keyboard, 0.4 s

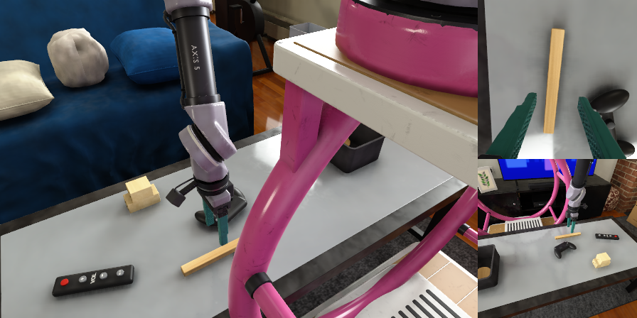R -59 575 469, 0 100 0, -52 0 86, 55. Camera 662, -1 62 78, 100 1 0

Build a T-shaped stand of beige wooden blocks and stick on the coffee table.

> d7 f20 s6
